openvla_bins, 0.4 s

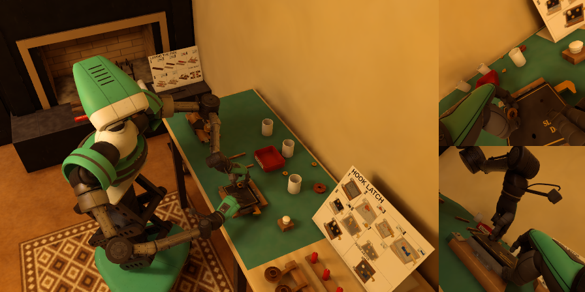R 76 245 1692, 50 12 86, 43 -90 -12, 19, tips 15 23 125, 15 71 125, 6 43 74, -10 40 66, -21 40 59. L 94 176 1763, 6 76 64, -88 35 -33, 17, tips 16 -29 124, 24 -59 125, 8 -64 125, -11 -43 56, -22 -42 51. Base. Camera 1389, -3 -74 -68

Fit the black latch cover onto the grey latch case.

126 130 129 128 128 128 50 128 127 127 128 128 128 128 128 128 128 128 128 128 128 128 128 129 129 128 128 128 7 128 128 128 128 127 128 128 128 128 128 128 128 128 128 128 128 128 128
